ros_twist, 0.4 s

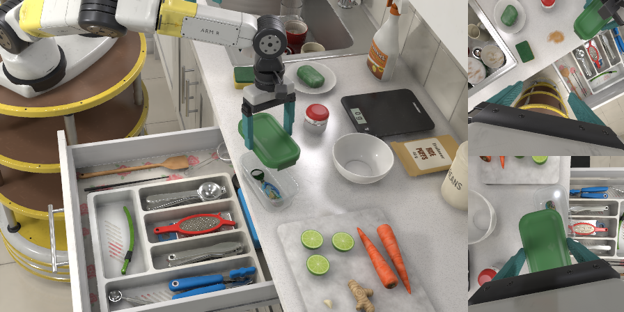R 782 -78 243, 16 -8 -98, -51 -86 -1, 97. L 510 55 423, 0 0 -100, 0 -100 0, 110. Camera 1179 -1044 1254, -31 62 -72, 86 51 6

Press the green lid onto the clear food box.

right_twist: {linear: {x: 0.053, y: -0.115, z: -0.006}, angular: {x: 0.13, y: -0.19, z: 0.00}}
right_gripper: {position: 0.087}
left_twist: {linear: {x: 0.000, y: 0.001, z: 0.000}, angular: {x: 0.00, y: 0.00, z: 0.00}}
left_gripper: {position: 0.110}
